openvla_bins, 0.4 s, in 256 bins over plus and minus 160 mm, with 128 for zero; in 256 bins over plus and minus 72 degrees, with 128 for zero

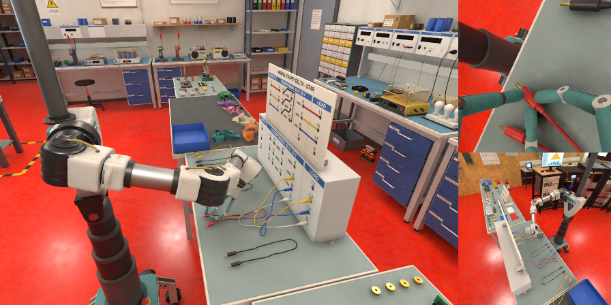R -84 284 1172, -60 74 30, 79 48 38, 15, tips 0 -21 200, 10 1 196, -10 1 196. Base. Camera 1619, -1 -88 -48

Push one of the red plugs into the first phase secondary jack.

130 117 122 130 127 126 16 128 128 128 128 128 128 128 128 128 128 128 128
